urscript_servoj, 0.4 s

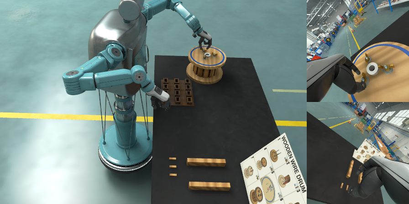R joints 61 108 -44 130 -92 62 -148, 363 -416 1164, 0 1 -100, 100 -1 0, 26, tips 15 18 124, 15 75 125, 6 43 74. L joints 93 74 -96 120 49 -73 78, 471 371 1035, 0 0 -100, -91 -41 0, 15, tips 15 -26 124, 15 -68 125, 7 -43 72. Torso joints 371. Base. Camera 581 -1382 2157, -18 70 -69, 96 28 2
servoj([1.0693, 1.8797, -0.7609, 2.2733, -1.5986, 1.0760, -2.5894]) # right
rq_move(187) # right
set_thumb([0.015, 0.018, 0.124]) # right
set_index([0.015, 0.075, 0.125]) # right
set_middle([0.006, 0.043, 0.074]) # right
servoj([1.6213, 1.2955, -1.6806, 2.1023, 0.8569, -1.2743, 1.3650]) # left
rq_move(215) # left
set_thumb([0.015, -0.026, 0.124]) # left
set_index([0.015, -0.068, 0.125]) # left
set_middle([0.007, -0.043, 0.072]) # left
set_torso([0.371])
set_base([0.000, 0.000, 0.0000])

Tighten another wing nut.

servoj([1.0731, 1.8793, -0.7505, 2.2717, -1.5907, 1.0863, -2.5917]) # right
rq_move(188) # right
servoj([1.6872, 1.2939, -1.7763, 2.1009, 0.8522, -1.2455, 1.3848]) # left
set_thumb([0.014, -0.025, 0.124]) # left
set_index([0.015, -0.069, 0.125]) # left
set_middle([0.007, -0.043, 0.074]) # left
set_torso([0.368])
